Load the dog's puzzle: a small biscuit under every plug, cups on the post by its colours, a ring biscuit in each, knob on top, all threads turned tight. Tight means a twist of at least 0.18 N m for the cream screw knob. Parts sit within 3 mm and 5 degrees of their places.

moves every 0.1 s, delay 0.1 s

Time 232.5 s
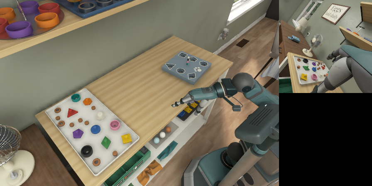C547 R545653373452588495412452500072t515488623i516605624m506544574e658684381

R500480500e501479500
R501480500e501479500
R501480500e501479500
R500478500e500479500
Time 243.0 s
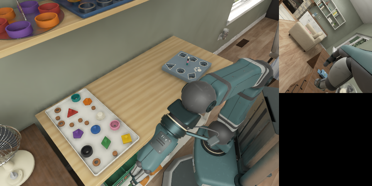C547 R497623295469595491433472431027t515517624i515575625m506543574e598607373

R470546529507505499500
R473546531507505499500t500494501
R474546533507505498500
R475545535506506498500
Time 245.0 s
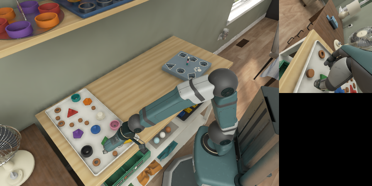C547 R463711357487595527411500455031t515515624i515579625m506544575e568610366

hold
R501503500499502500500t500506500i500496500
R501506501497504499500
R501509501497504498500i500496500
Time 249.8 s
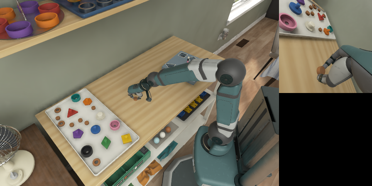C547 R491706440507597522405500532009t515531624i515565625m506545564e578609378

R534500550501513500500
R536500548500513500500
R538500547500513499500
R541500545501512499500
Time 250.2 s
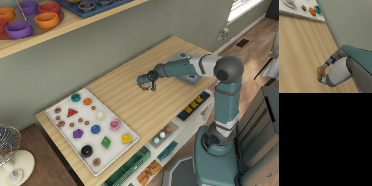C547 R505706460511597520413500549009t515531624i515565625m506545564e578609383

R542500542501512500500
R544500540501513500500
R546501539500513500500
R548500537500512499500
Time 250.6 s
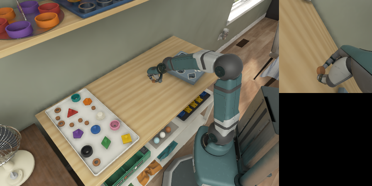C547 R521705477515597518424500565009t515531624i515565625m506545564e580610387

R548500536501512499500
R549501535501512500500
R549501534501512500500
R549501534500511499500
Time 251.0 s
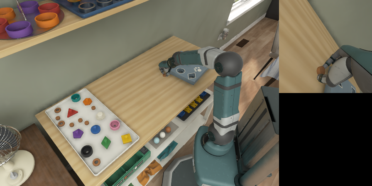C547 R541705492518597515437500577009t515531624i515565625m506545564e582611392

R549502534500511499500
R548505533500511500500
R544507530501510500500
R535510523501507499500
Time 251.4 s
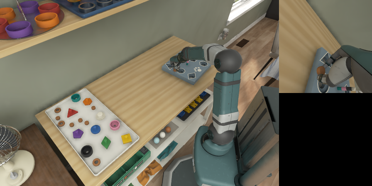C547 R560706506520597511450500587009t515531624i515565625m506545564e584613400

R524511515501504499500t499505499
R513507508
R505503502500501500500
hold
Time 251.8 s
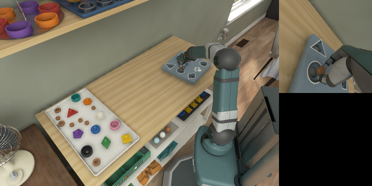C547 R571710513521597510457500590009t514531624i515565625m506545564e586616406

hold
R498505499500499500500
R496510497
R496508498
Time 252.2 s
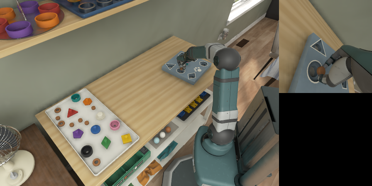C547 R571711513521597510457500590009t514531624i515565625m506545564e586616406

hold
hold
hold
R500501499t500502499i500497499
Rt499500500i500499500
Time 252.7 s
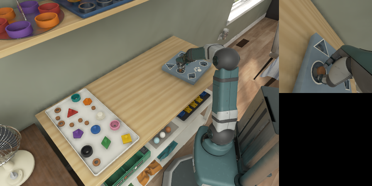C547 R570713512521597510456500590009t514531624i515565625m506545564e586616407

Rt500498500i500502500
Rt500496500i500505500
Rt501488500i500511500m500500502
R498499499500499500500t501486500i500512500m500499506
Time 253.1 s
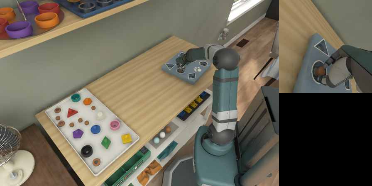C547 R570713512521597510456500590013t513528624i515568625m506545564e586616407

R491493496500498500500i500508500m500499507
R483487491500497501500m500499507
R470486483499496502500m500500505
R458489477499494502500
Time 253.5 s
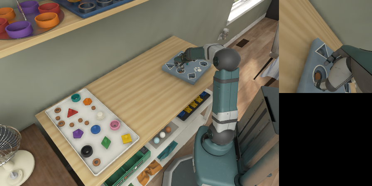C547 R565710509520597511454500589030t514516624i515578625m506543572e585615405

R452493474499492502500
R450495473499492502500
R449497473499492503500
R448499472498492503500
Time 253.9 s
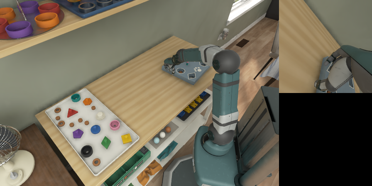C547 R545707498516598512444499583031t514515624i515578625m506544574e582613398

R449499472498492502500
R449499472498491502500
R448499472499491502500
R448499472498492503500
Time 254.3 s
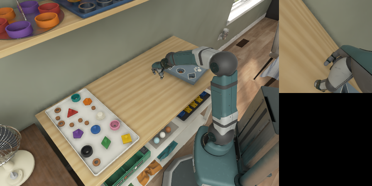C547 R524706486512599511434500575031t514515624i515578625m506544574e578612394

R448499472498492503500
R448499472498492502500
R448500472498492502500
R448500472498492502500
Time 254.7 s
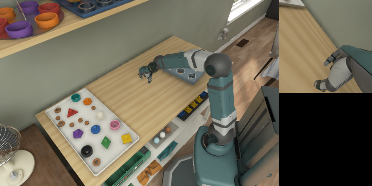C547 R502706475508599510425499566031t514515624i515578625m506544574e573613393

R449500472498492502500
R449499471498492502500
R448499471498493502500
R448499472498493502500
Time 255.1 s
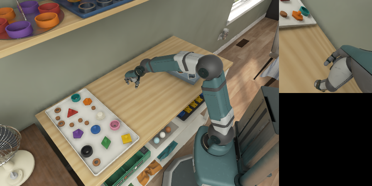C547 R481706463505600508418499557031t514515624i515578625m506544574e565615393

R449499472498494502500
R450499472498494502500
R450500472498494501500
R450501472498494501500
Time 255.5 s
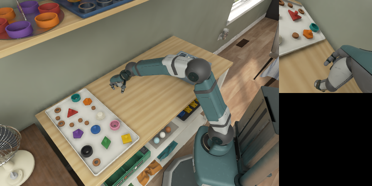C547 R459705452502600505413499549031t514515624i515578625m506544574e555619393

R449502471498495501500
R450503471498495502500
R451505473498495501500
R455507475498496501500
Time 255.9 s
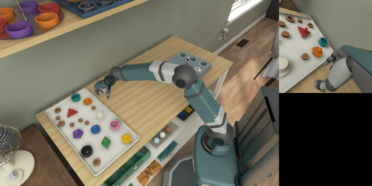C547 R438706440501600502409500542031t514515624i515578625m506544574e543627393

R465509480499497501500
R476508485500498501500
R487505492500499501500
hold
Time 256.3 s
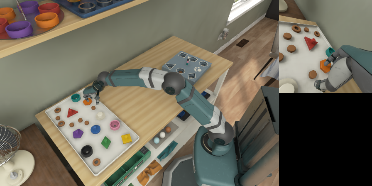C547 R424710433500600500407500538031t514515624i515578625m506544574e532636393

hold
hold
hold
R500507499t501505500i500495500
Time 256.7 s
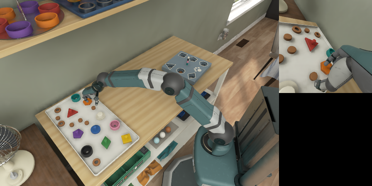C547 R424710432500600500407500538031t514515624i515578625m506544574e532637393

R501515499
R501520499
R500520500t500504500i500496500
R500516500i500496500
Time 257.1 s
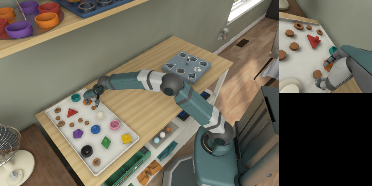C547 R424716432500600500407500538024t515519624i515573625m506544574e531638393

R500511500
Rt500503500i500496500
Ri500496500
Rt500503500i500496500
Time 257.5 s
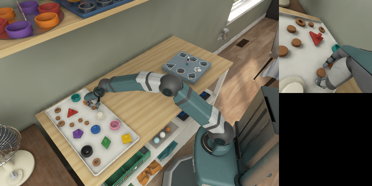C547 R424720432500600500407500538019t515522624i515569625m506544574e530639393

Rt500503500i500496500
Ri500496500
Rt500503500i500496500
Rt500503500i500496500
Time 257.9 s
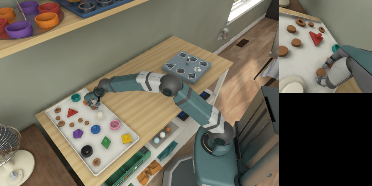C547 R424720432500600500407500538014t515525624i516564625m506544574e530639393

Rt500503500i500496500
Rt500499500i500499500
Rt500503500i500496499m500500499
Rt500506499i501494498m500500497
Ri501495498
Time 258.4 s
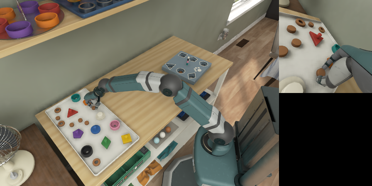C547 R424720432500600500407500538012t515526624i515562625m506544573e530639393

Rt500507498i501494498m500500497
Rm500500497
Rm500500497
Rm500500497
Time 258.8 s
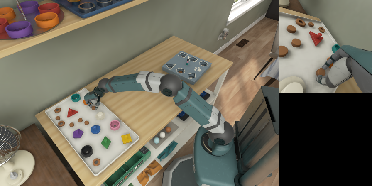C547 R424720432500600500407500538010t515527624i516561625m507544570e530639393

hold
Rt501506499m500500497
hold
R502499500
R508493503
R518486508500502500500
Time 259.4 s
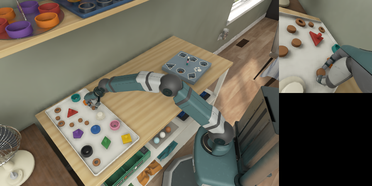C547 R424720432500600500407500538010t515527624i516561625m507544566e530639393

R531485515500504500500
R543487521500506500500
R549490523500507500500
R550493524500508499500
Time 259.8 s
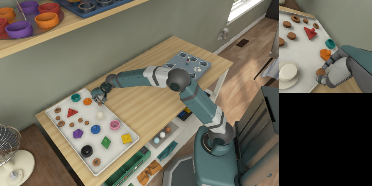C547 R436715438499600500410499543010t515527624i516561625m507544565e539630393

R550496524499508499500
R551496525500509499500
R552496525500509499500
R552497525500509499500
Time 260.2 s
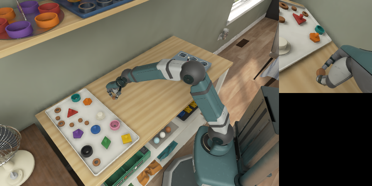C547 R458712448499600500415500553010t515527624i516561625m507544565e552621393

R552498525500509499500
R552497525500510500500
R553497525500510500500
R553497525500510499500
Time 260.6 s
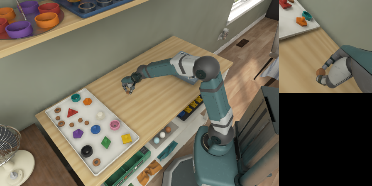C547 R480711457499600500424499565010t515527624i516561625m507544565e563615392

R553497524500511499500
R553497523500511499500
R554497523500511499500
R554498523500512499500
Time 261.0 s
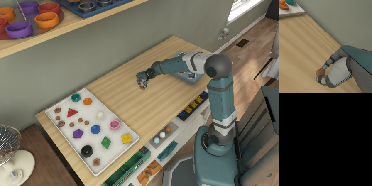C547 R502710467499600500435500576010t515527624i516561625m507544565e573612390

R554497523500512500500
R554497523500512500500
R555497522500512499500
R556497522500513499500
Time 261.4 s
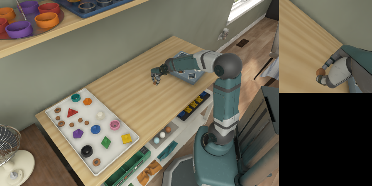C547 R524709476499600500450500586010t515527624i516561625m507544565e580610388

R556497521500513500500
R556497521500513499500
R556497521500513499500
R556498521500513499500
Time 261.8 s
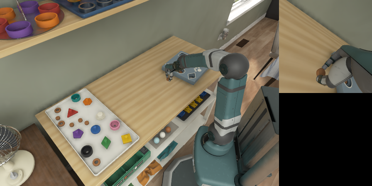C547 R546708484500600500467500594010t515527624i516561625m507544565e585609387

R556498520500513499500
R556499520501513499500
R555501520501512499500
R552504518500511499500
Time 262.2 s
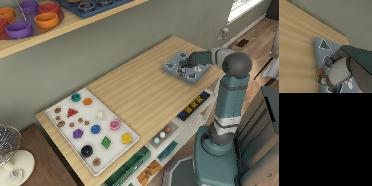C547 R569707492499600500486500599010t515527624i516561625m507544565e588609389

R540508514500509499500
R527510509500506500500
R515507505
hold
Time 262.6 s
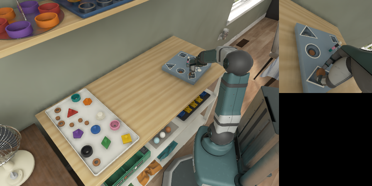C547 R585710498499600500499500600010t515527624i516561625m507544565e591611394

hold
hold
hold
hold
R501505501
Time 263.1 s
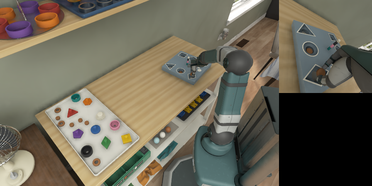C547 R587710498500600500499500600010t515527624i516561625m507544565e591611395

R501509501
R501507501500500500500
R500502500
hold
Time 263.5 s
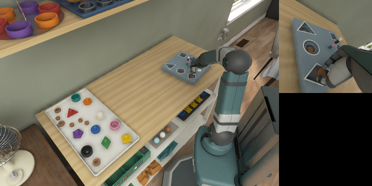C547 R587713499500600500500500600010t515527624i516561625m507544565e591612396

hold
Rt500505499i500496499m500501499
Rt500502500i500499500m500500499
Rt500499500i500501500m500499500
Rt500497500i500503500m500499501
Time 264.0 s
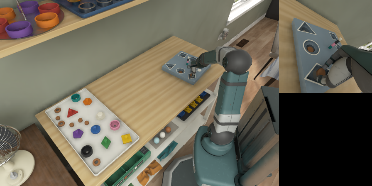C547 R587713499500600500500500600011t515527624i515562625m507545565e591612396

Rt500495500i500505500
R498499499t500487500i500516500m500499503
R491494496500498500500t500490500i500514500m500498504
R482487492500496500500t500494500m500500506
